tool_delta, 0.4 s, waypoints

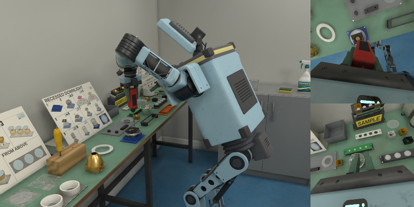R -36 481 1909, -70 64 31, 41 0 91, 16. L -141 417 1484, 2 100 0, 80 -2 60, 42. Base. Camera 647, -1 29 96, 100 3 0

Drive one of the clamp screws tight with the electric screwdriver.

R500500499 L500500508500500499490 B500500500
